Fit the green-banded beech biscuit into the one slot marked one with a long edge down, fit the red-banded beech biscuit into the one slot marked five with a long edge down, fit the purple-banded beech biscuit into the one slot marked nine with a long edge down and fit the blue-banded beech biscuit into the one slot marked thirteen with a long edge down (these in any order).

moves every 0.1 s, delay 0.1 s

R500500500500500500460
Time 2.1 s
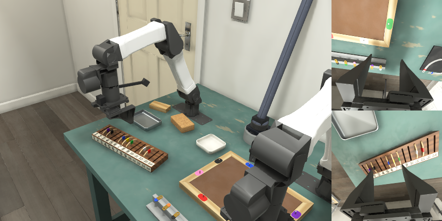C530 R463635466503600501562499421075 L555637350501600502562501422075

R498500498500499501460
R495501495499496502460
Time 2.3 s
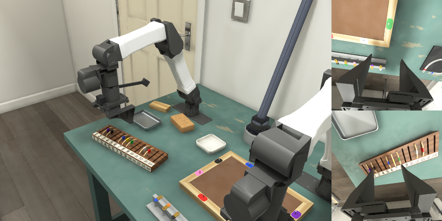C530 R463635466503600501562499422062 L554637350501600502562501422075

R494507494500493501466
R496516495501490500500
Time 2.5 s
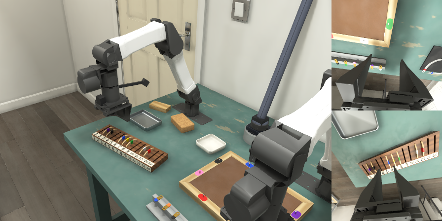C530 R462635465502600501565499424016 L554637350501600502562501422075

R497525495501489499500
R496533494501489500500
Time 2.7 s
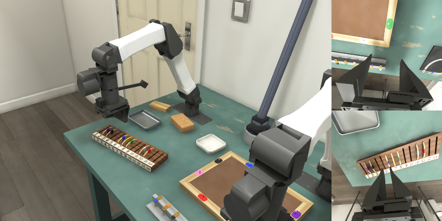C530 R462638464502600501568499427016 L554637350501600502562501422075

R497534495501490500500
R498531497501492500500
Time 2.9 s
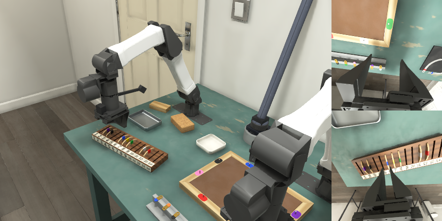C530 R461643463501600501573500432016 L554637350501600502562501422075

R499524499
R500518500502497499500
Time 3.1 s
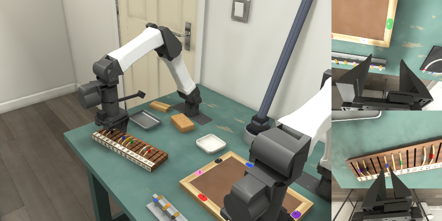C530 R460648462501600501576500435016 L554637350501600502562501422075

R501513500
hold
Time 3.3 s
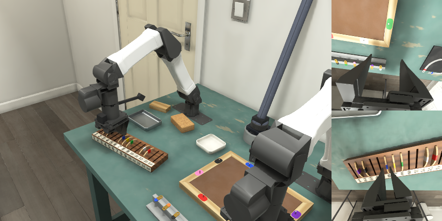C530 R460650462501600501576500435016 L554637350501600502562501422075

hold
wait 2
R499505502500499501500
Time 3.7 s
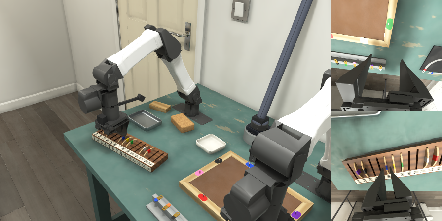C530 R460650462501600501576500435016 L554637350501600502562501422075

R497505503499500501500
R498508504
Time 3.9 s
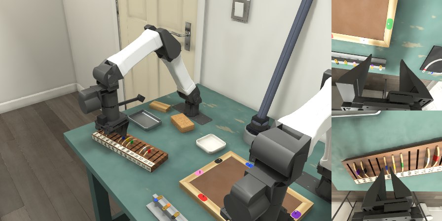C530 R460651462501600501576500435016 L554637350501600502562501422075

R499509503
R499511503500500500500
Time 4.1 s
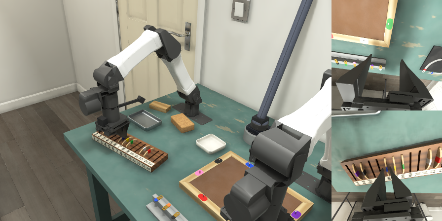C530 R460652463501600501576499435016 L554637350501600502562501422075

R499510503
R500507503501500499500
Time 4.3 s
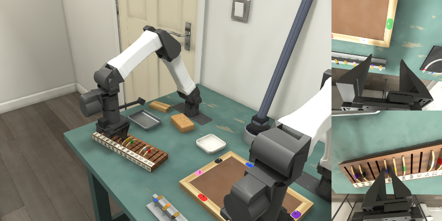C530 R460654463501600500576499435016 L554637350501600502562501422075

R501505503501499499500
R500504503501499499484
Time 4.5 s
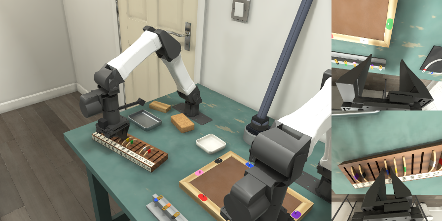C530 R460654463501600501576500435016 L554637350501600502562501422075

hold
hold
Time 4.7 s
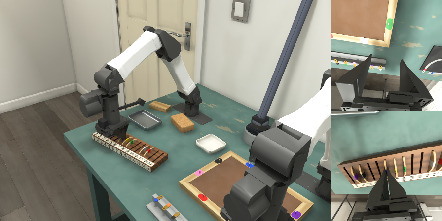C530 R460654463501600500576499435004 L554637350501600502562501422075

hold
hold
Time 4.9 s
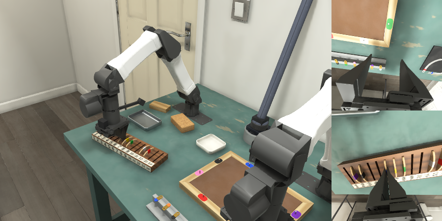C530 R460654463501600500576499435003 L554637350501600502562501422075

hold
hold
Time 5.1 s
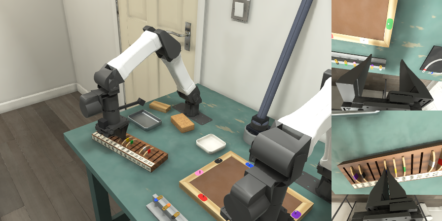C530 R460654463501600500576499435003 L554637350501600502562501422075

hold
hold
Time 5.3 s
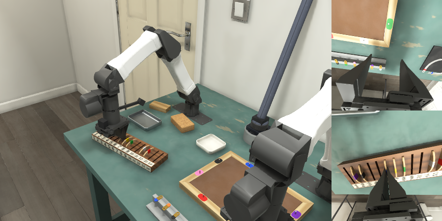C530 R460654463501600500576499435003 L554637350501600502562501422075

hold
R497495501500501501500
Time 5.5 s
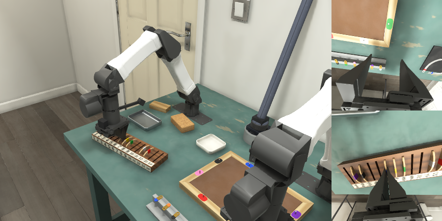C530 R460654463501600500576499435003 L554637350501600502562501422075

R495485500499501502500
R495477500
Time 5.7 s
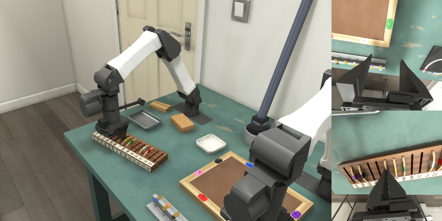C530 R460654463502600500576499435003 L554637350501600502562501422075

R496473499
R501472495498500503500
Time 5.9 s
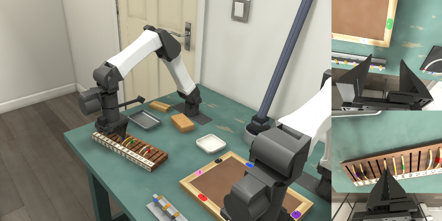C530 R460651463502600501576499435003 L554637350501600502562501422075

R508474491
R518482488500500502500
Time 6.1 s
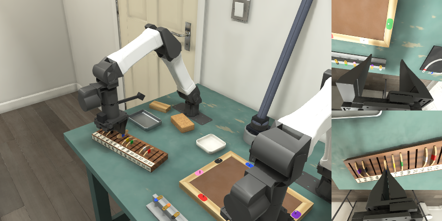C530 R461647462502600500576499435003 L554637350501600502562501422075

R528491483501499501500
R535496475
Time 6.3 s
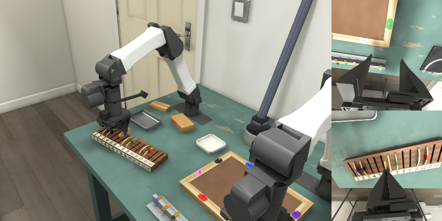C530 R464645460501600500576499435003 L554637350501600502562501422075

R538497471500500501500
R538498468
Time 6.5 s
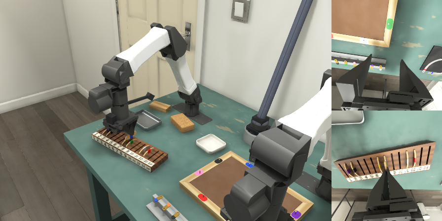C530 R471645454501600501577499436003 L554637350501600502562501422075

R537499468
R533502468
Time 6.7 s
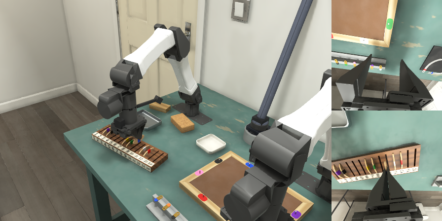C530 R478645449501600501577499436003 L554637350501600502562501422075

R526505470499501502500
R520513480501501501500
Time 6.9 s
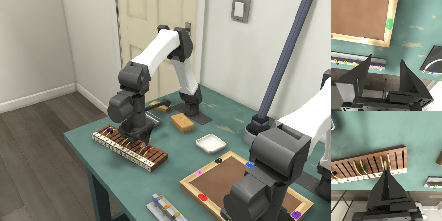C530 R486645442501600500576499435003 L554637350501600502562501422075

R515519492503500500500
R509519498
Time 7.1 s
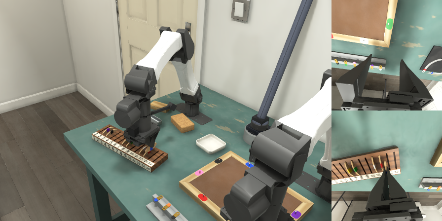C530 R488647440500600500576500435003 L554637350501600502562501422075

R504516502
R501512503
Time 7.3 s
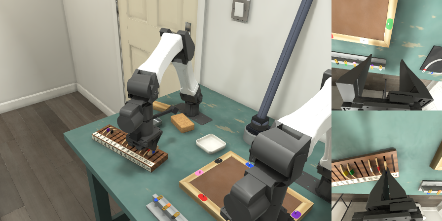C530 R489650439501600501577500436003 L554637350501600502562501422075

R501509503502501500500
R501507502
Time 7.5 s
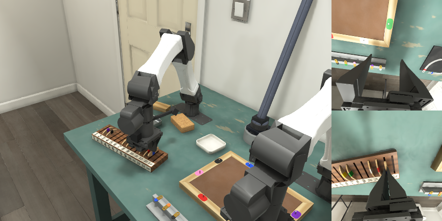C530 R489651440501600501577500436003 L554637350501600502562501422075

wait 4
R499505502501498500500
R499504502500496500500
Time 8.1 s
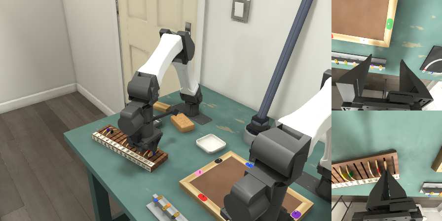C530 R490651440501600501576500436003 L554637350501600502562501422075

R500505502
R500506502
